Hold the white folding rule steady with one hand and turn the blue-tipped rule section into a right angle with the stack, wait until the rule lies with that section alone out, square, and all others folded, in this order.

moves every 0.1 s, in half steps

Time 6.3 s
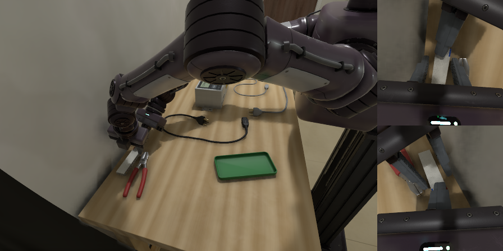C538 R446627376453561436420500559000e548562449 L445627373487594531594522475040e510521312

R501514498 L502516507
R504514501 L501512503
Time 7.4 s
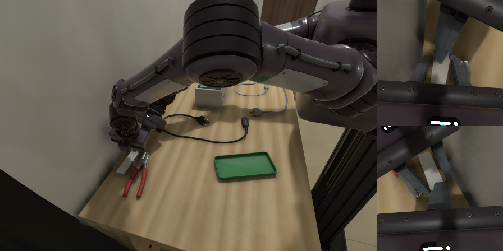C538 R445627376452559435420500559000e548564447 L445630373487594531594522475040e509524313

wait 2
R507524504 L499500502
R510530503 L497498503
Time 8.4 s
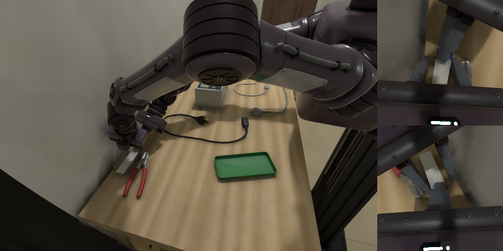C538 R446627375451558435420499560000e548564448 L444628373488594531594521474041e509523314

L494482500499500502500
L492480500
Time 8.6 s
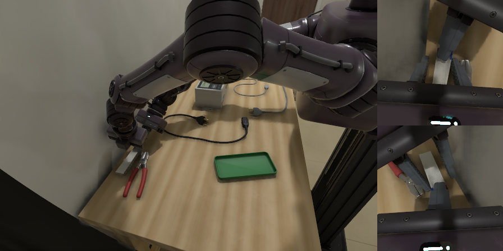C538 R446627375451558435420499560000e549564449 L444627373488594531594521474041e509523314

L492480500
L494486500
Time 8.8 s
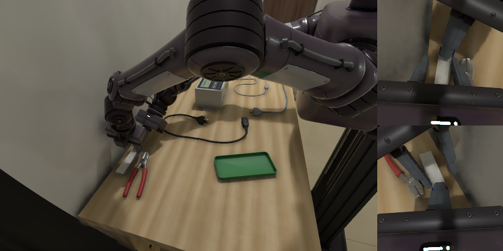C538 R446627375451557435420499560000e549564449 L443625373487594531594521474040e510522314

R510530503 L506500495497502495500
R505530504 L511506491497502489488
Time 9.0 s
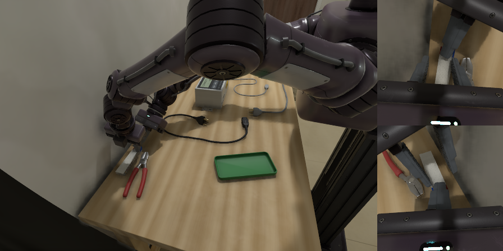C538 R446627375451557435420499560000e549564449 L443624373487594531594521474040e510521314

L515512486496504486500
L515514484494504486473
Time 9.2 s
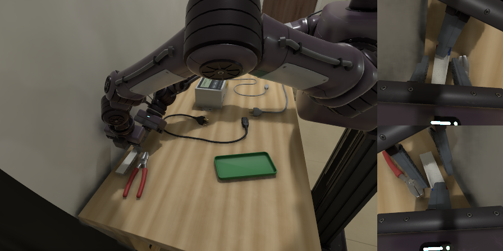C538 R446627375451558435420499559000e548564448 L445626371494595529595515472040e509522315

R506530506 L514512488497502489500
L512508495498502493500
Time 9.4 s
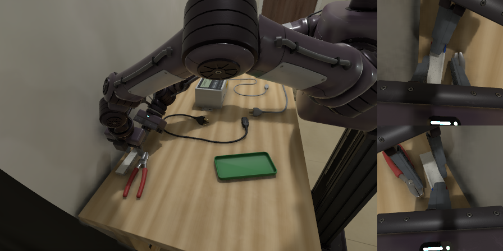C538 R446627375451558434419499559000e548564447 L446627370498596528595511471038e509523316

L507504498
hold
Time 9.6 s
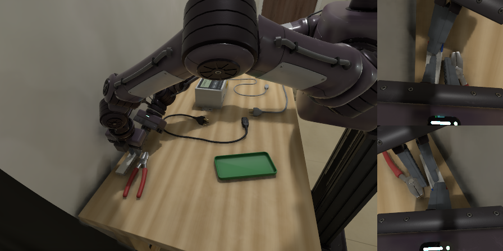C538 R446627375451558434419499559000e548564447 L447627369500596527595509470013e508523317

L500500500
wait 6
L499502502
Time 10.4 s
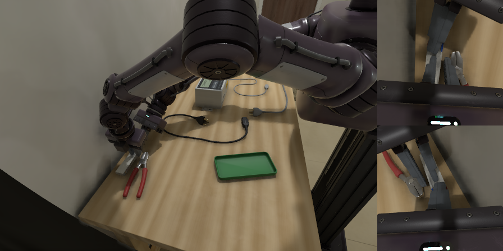C538 R446627375451558434419499559000e548564447 L447627369500596527595509470013e508523317

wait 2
L500500500
L500500500500500500527
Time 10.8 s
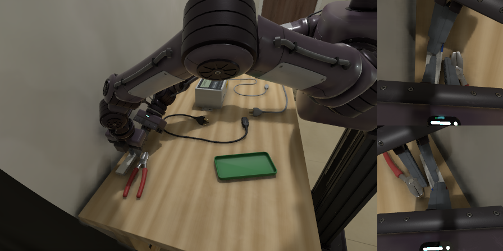C538 R446627375451558434419499559000e548564447 L447628369500596527595508470013e508523317

R506520506
R506510506
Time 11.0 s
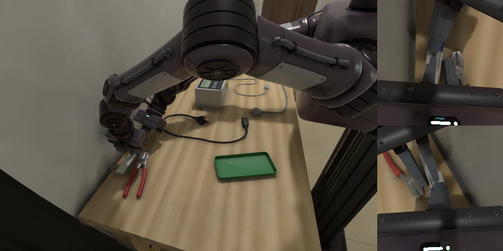C538 R446627375452559435420500559000e548564448 L447628369500596527595508470013e508523317

R506502506
R505496506 L499496502501500504500
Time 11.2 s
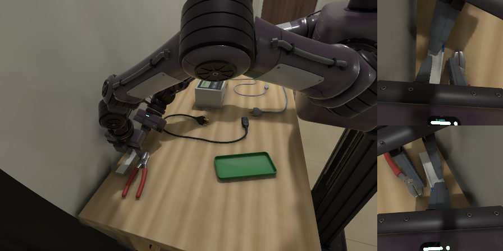C538 R446627376452560435420500559000e548563448 L447628369500596527595508470029e508523317

R502494507 L497494503503498509500
L494494505505498512500
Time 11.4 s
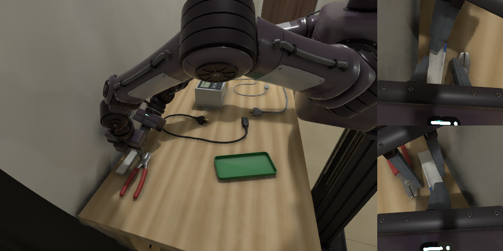C538 R445627376453560436420500560000e548563448 L446628370496596529595513471040e509522315

R505498504 L493492508504498514500
L494492513504498514500
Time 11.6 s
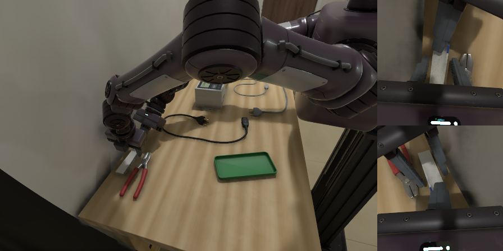C538 R445627376453561436420500560000e548562448 L445627370492595530594517472040e510522313

R503504503 L498496514503498509500
R504508501 L502498513
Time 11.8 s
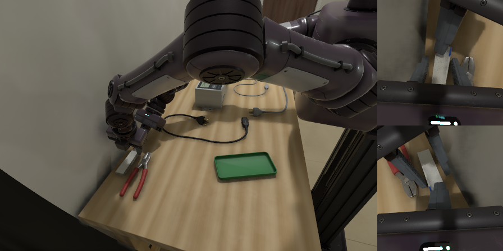C538 R445627377453560436420500560000e548563448 L444627372488594531594521473040e510522312

R504512499 L503506509
R506520502 L502514507499500502500
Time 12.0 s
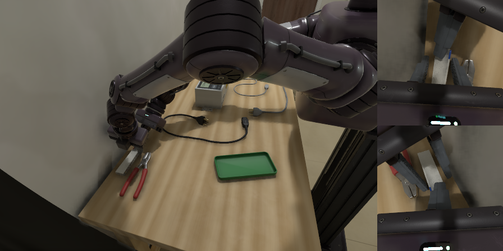C538 R445627376452559436420500560000e548563448 L445627373487594531594521473040e510522313

R505526504 L499514504
R505530504 L497510501
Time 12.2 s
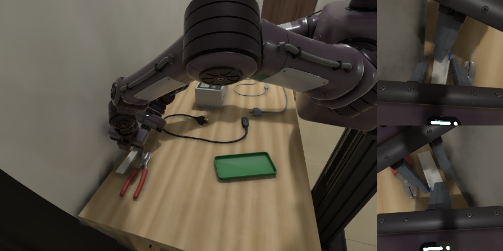C538 R445627376452559435420500559000e548564447 L445629373487594531594522473040e509523314

hold
L500504500
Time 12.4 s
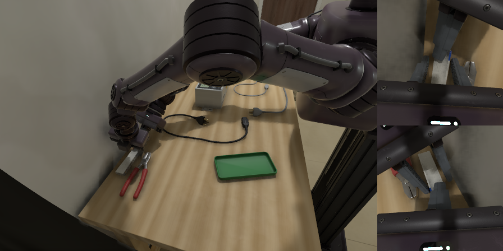C538 R445627376451558435419499559000e548564447 L444629373487594531594522473040e509524314

hold
hold
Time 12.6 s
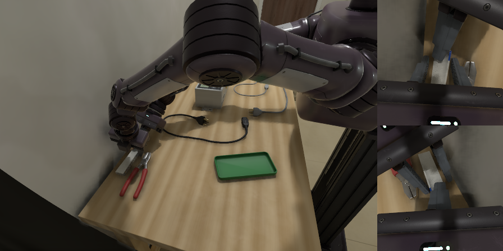C538 R445627376451558434419499559000e548564447 L444629373487594531594522473040e509524314

L497498501
hold
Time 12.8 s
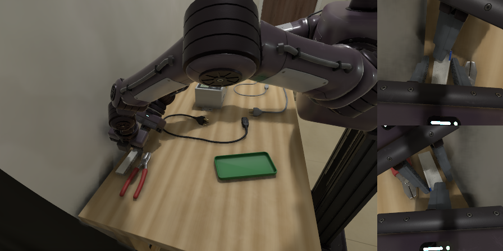C538 R445627376451558434419499559000e548564447 L444629373487594531594522473040e509524314

R509530505 L495500503
R511530504 L495500503
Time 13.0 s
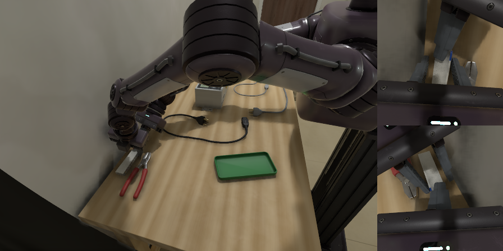C538 R445627376451558435420499559000e548564447 L444629373487594531594522473041e508524314

R511530504 L495496503
L495490503
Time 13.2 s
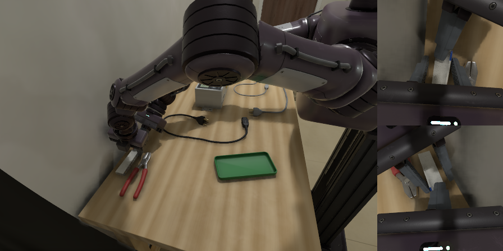C538 R445627376451558435420499560000e548564448 L444629373488594531594521473041e508524315

L495486503
R512530502 L493484502
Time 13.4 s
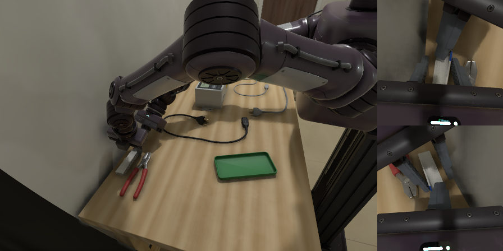C538 R445627376451558435420499560000e548564448 L444628373488594531594521473041e509523315

L493484502
L494484500
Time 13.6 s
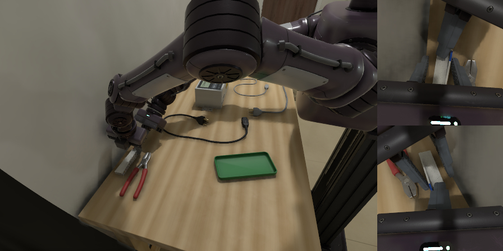C538 R445627376451558435420499560000e548564448 L444627373488594531594521473041e509523315

L496484501
L496486499
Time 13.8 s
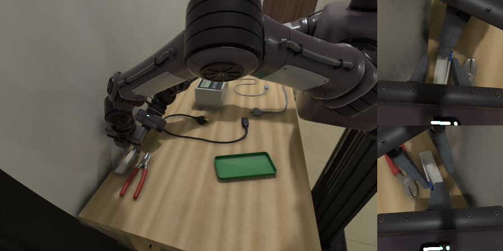C538 R445627376451558435420499560000e548564448 L443625373488594531594521473041e509522314

R510532501 L501494496499500496500
R508530502 L507502492497502491487
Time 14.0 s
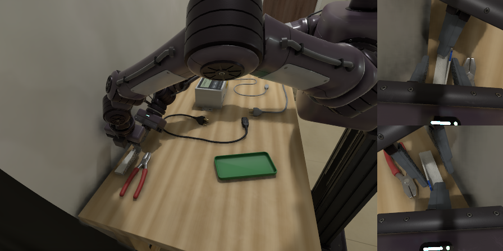C538 R445627376451558435420499560000e548564448 L444625372490595531594519472040e509522314

L512510487496504486500
R507530504 L514512483496504486473
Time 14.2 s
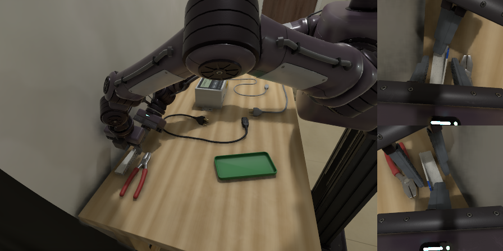C538 R445627376451558435420499559000e548564448 L445626371496596529595513471034e509522316

L512510487495504490500
L511508493498502493500
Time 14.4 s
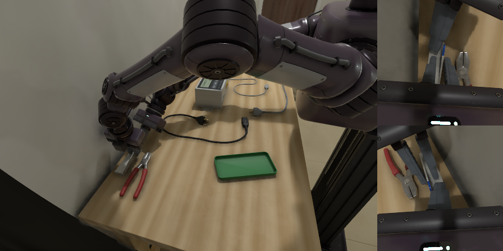C538 R445627376451558435419499559000e548564447 L446627369499596528595510469013e508522317

L507504498
hold
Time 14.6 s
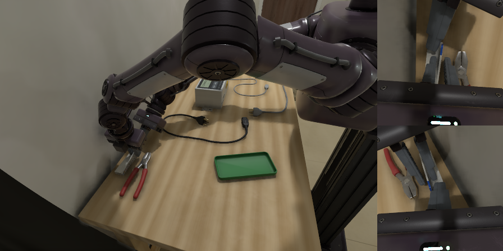C538 R445627376451558434419499559000e548564447 L447627369500596528595509469013e508523317

L502500501498500499500
hold
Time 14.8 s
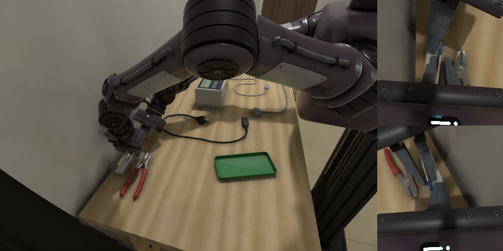C538 R445627376451558435419499559000e548564447 L447627369500596527595508469013e508523317

L499500502
L500500500500500500497
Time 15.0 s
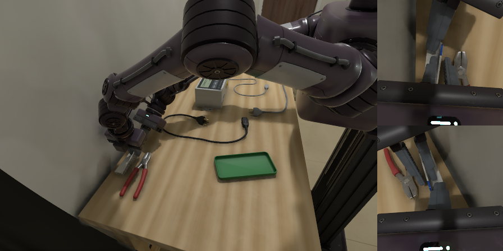C538 R445627376451558434419499559000e548564447 L447627369500596527595508469013e508523317

L500500500
hold
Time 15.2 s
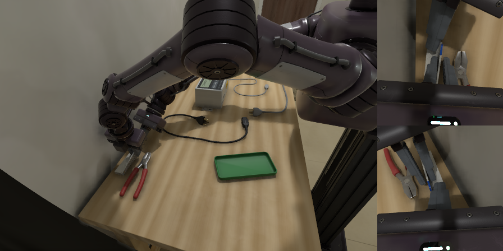C538 R445627376451558435419499559000e548564447 L447627369500596527595508469010e508523317

L499500502500500500497
hold
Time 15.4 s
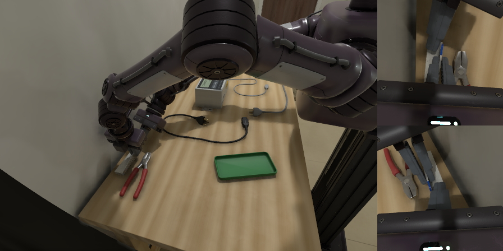C538 R445627376451558435419499559000e548564447 L447627369500596527595508469005e508523317

L502500501500500500497
hold
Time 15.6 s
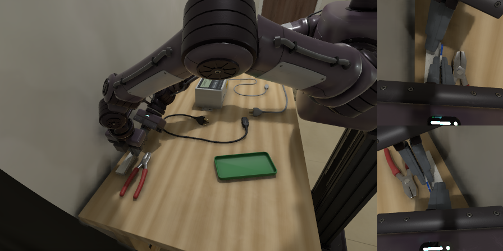C538 R445627376451558435419499559000e548564447 L447627369501596527595508469002e508523317

hold
L496498501
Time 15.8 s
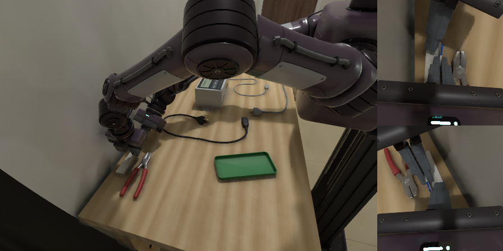C538 R445627376451558435419499559000e548564447 L448627369501596527595508469002e508523317

L496496501504502499500
L494492500511504499507
